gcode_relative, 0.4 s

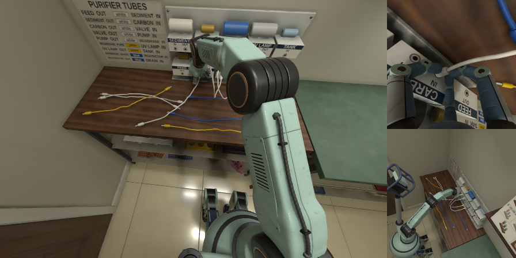R 673 260 53, 41 9 -91, -30 95 -4, 9, tips 0 -27 133, 5 -1 133, -4 -3 133. Base. Head 6 60. Camera 43 216 566, 50 5 -87, 10 -100 0

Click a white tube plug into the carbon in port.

G91 G1 X-2.3 Y-0.2 Z0.0 A0.0 B0.0 C0.0 S18.8
M100 (thumb) 0.0 -5.4 5.8
M100 (index) 7.3 4.3 12.2
M100 (middle) -9.9 3.3 12.5
M100 (base) 0.4 0.1 0.0
